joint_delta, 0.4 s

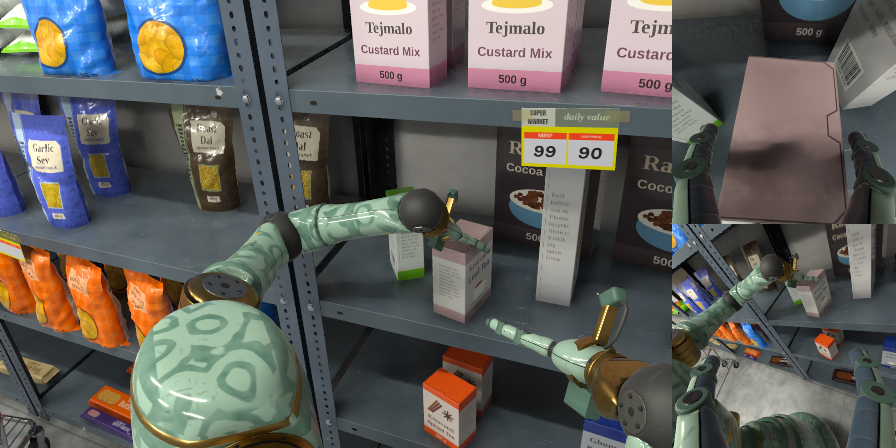R joints 66 48 -17 118 119 -76 97, 345 -89 305, 9 93 -35, 90 -23 -37, 83, tips 0 -50 96, 0 49 97. L joints 72 63 -54 110 -139 92 -22, 484 323 141, 59 39 -71, 54 -84 0, 83, tips 0 49 96, 0 -49 97. Torso joints 309. Camera 53 -456 697, 23 84 -49, 94 -32 -10

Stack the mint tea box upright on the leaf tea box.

L536508520579520594532500t500499500i500500500
